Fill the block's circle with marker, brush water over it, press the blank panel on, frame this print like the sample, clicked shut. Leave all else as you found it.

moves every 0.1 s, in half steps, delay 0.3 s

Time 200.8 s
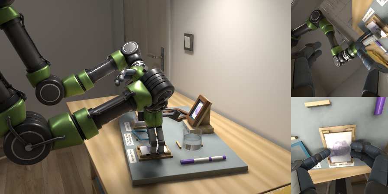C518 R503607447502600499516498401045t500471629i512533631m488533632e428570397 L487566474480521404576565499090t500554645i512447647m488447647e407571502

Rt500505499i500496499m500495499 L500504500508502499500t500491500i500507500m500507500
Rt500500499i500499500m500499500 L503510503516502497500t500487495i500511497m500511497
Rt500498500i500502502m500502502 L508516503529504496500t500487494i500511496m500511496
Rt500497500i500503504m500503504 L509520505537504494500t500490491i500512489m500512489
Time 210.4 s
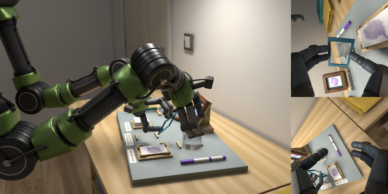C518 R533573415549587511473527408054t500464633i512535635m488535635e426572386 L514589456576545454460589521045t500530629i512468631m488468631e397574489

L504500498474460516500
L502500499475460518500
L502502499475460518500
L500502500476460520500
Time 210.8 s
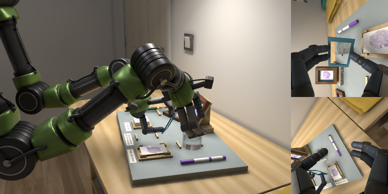C518 R533573415549587511473527408054t500464633i512535635m488535635e426572386 L516589456582546466450587497045t500530629i512468631m488468631e398574489

L499502498476460520500
L499502498476460520500
L497502497477460521500
L497504497477460521500
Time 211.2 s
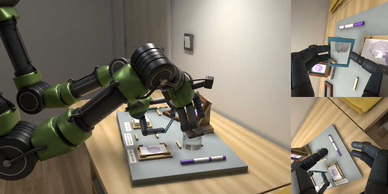C518 R533573415549587511473527408054t500464633i512535635m488535635e426572386 L517589456583551478445579473045t500530629i512468631m488469631e399574488

L494506496478460523500
L494506496478460523500
L492506497478460525500
L491504495478462525500
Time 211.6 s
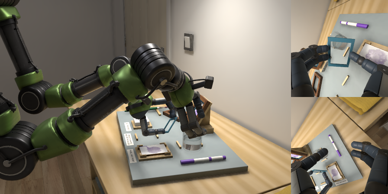C518 R533573415549587511473527408054t500464633i512535635m488535635e426572386 L517590456581558490445567451045t500530629i512468631m488469631e401573487

L489504494478462525500
L489504494478462525500
L488504492479462527500
L488504492480462529500
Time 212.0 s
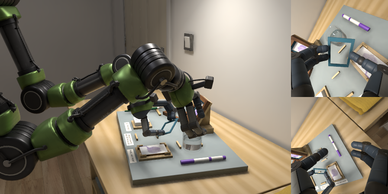C518 R533573415549587511473527408054t500464633i512535635m488535635e426572386 L516591455573568499450553431045t500530629i512468631m488469631e404573486

L487504490480462529500
L487504490480462529500
L486504489481462531500
L484504489481464531500
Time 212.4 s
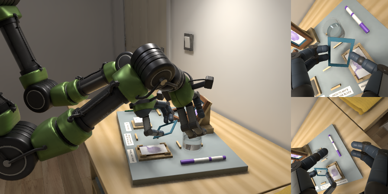C518 R533573415549587511473527408054t500464633i512535635m488535635e426572386 L514593454561579505460537416045t500530629i512468631m488469631e407571485

L484502489483464532500
L484502488483464532500
L485500487484464533500
L485498485484464533500
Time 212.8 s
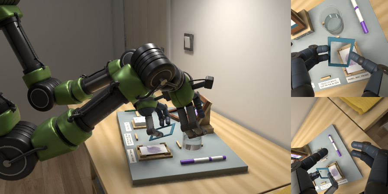C518 R533573415549587511473527408054t500464633i512535635m488535635e426572386 L512594452546589508474522406045t500530629i512468631m488469631e411570484

L483498486484464533500
L483498486486464533500
L483502486487466534500
R496498502 L485506485488468532500
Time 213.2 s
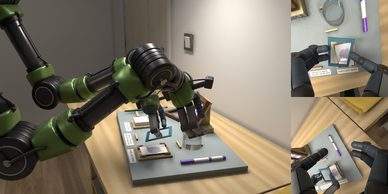C518 R533573415549587511473527408054t500464633i512535635m488535635e426572386 L509594450527596507491510401045t500530629i512468631m488469631e416568483

L488522488489476525500
L490534493494484516500
L495532498497492508500
hold
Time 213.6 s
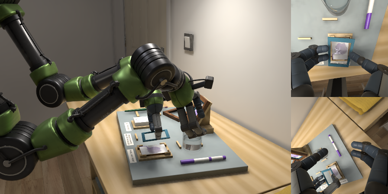C518 R533573415549587511473527408054t500464633i512535635m488535635e426572386 L506595448507600503510502400045t500530629i512468631m488469631e420566482

hold
hold
hold
hold
